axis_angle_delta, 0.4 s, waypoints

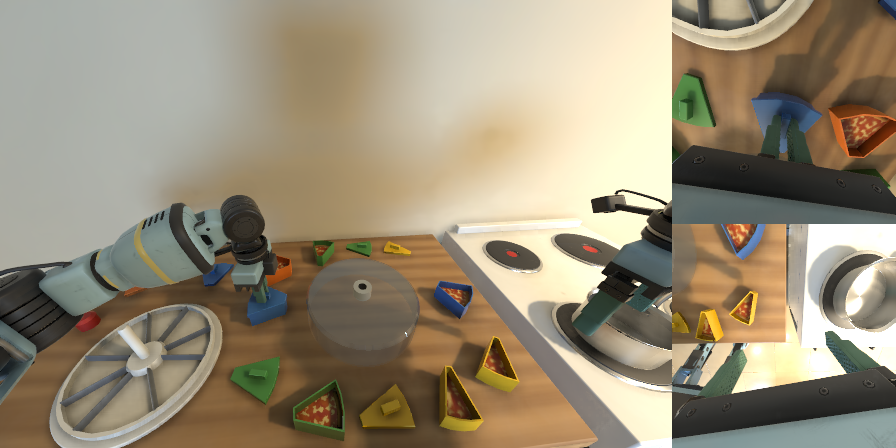R 449 -351 198, 1 -1 -100, 45 -89 1, 110. L 510 239 60, 1 0 -100, 99 15 1, 11. Base. Camera 182 14 477, 84 13 -53, 15 -99 0

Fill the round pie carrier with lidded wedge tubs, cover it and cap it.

right position: 0.0 0.0 0.0
left position: 0.0 0.1 -1.6; rotation: -0.84 0.38 -0.38 0.1; gripper: 0.0
